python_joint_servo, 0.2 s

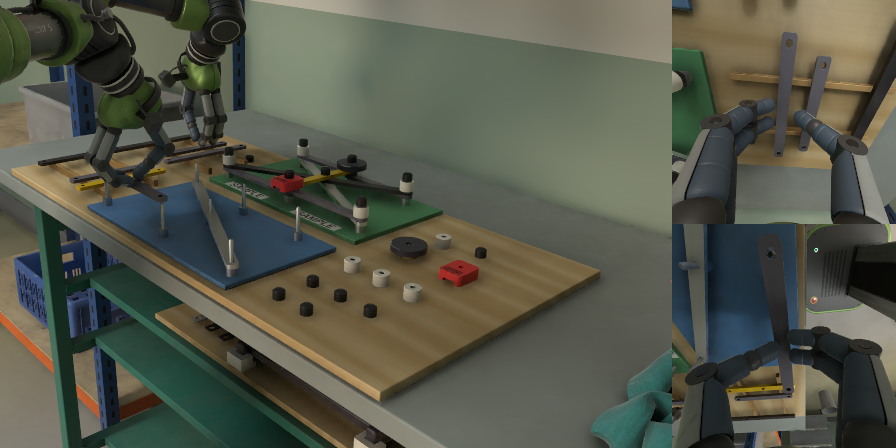R joints -41 -20 108 -26 -56 -128, 342 -37 80, 0 10 -99, -100 1 0, 7, tips 0 -12 128, 12 12 131, -12 12 131. L joints -14 28 49 -39 -88 -71, 600 167 64, 0 0 -100, 0 100 0, 21, tips 0 19 145, 12 -18 147, -12 -18 147. Torso joints 817. Base. Camera -155 -964 429, 65 66 -37, 72 -69 4
right.servo_j([-0.708, -0.346, 1.878, -0.458, -0.969, -2.232])
right.gripper.move(0.007)
right.move_thumb(0.000, -0.012, 0.128)
right.move_index(0.012, 0.012, 0.131)
right.move_middle(-0.012, 0.012, 0.131)
left.servo_j([-0.237, 0.484, 0.852, -0.678, -1.537, -1.239])
left.gripper.move(0.021)
left.move_thumb(0.000, 0.019, 0.145)
left.move_index(0.012, -0.018, 0.147)
left.move_middle(-0.012, -0.018, 0.147)
torso.move(0.817)
base.move(0.000, 0.000, 0.000)

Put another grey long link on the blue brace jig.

right.servo_j([-0.714, -0.344, 1.874, -0.466, -0.976, -2.229])
right.gripper.move(0.000)
right.move_thumb(0.000, 0.002, 0.119)
right.move_index(0.012, 0.001, 0.125)
right.move_middle(-0.012, 0.000, 0.124)
left.gripper.move(0.020)
